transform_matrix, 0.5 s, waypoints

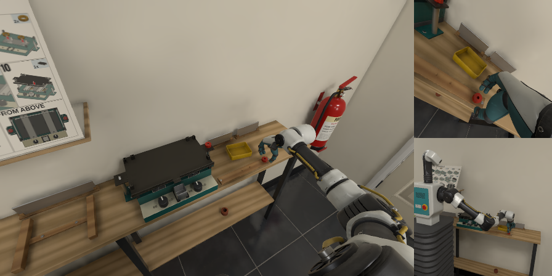R 460 -566 47, -1 0 -100, 100 -2 -1, 41, tips 15 19 124, 23 75 125, 7 75 125, -10 40 66, -22 39 59. Base. Head -28 40. Camera 73 -46 662, 67 -36 -65, -47 -88 0
matrix: 0.018 1.000 -0.013 0.460 1.000 -0.018 -0.005 -0.566 -0.005 -0.013 -1.000 0.047; gripper: 0.041; thumb: 0.015 0.019 0.124; index: 0.023 0.075 0.125; middle: 0.007 0.075 0.125; ring: -0.010 0.040 0.066; little: -0.022 0.039 0.059
base: 0.000 0.000 0.000
head: -0.487 0.697

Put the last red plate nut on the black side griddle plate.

matrix: 0.000 1.000 -0.001 0.466 1.000 0.000 -0.001 -0.566 -0.001 -0.001 -1.000 0.025; gripper: 0.007; thumb: 0.015 0.030 0.124; index: 0.024 0.064 0.125; middle: 0.006 0.064 0.125; little: -0.021 0.038 0.059
